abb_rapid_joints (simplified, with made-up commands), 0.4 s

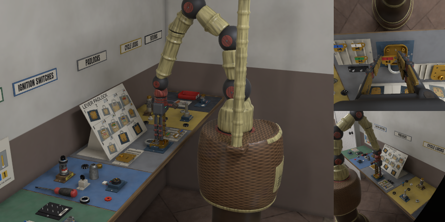R joints 6 9 35 116 -1 20 -7, 430 -43 64, -1 -1 -100, -3 100 -1, 50. Torso joints 256. Base. Camera -412 1736 892, 39 -86 -34, -91 -41 0
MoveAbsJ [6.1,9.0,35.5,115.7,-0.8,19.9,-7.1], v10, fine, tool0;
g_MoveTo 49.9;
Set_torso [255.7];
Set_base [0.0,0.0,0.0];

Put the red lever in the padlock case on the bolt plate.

MoveAbsJ [1.9,9.4,36.2,115.9,0.9,18.7,-4.6], v100, fine, tool0;
g_MoveTo 44.4;
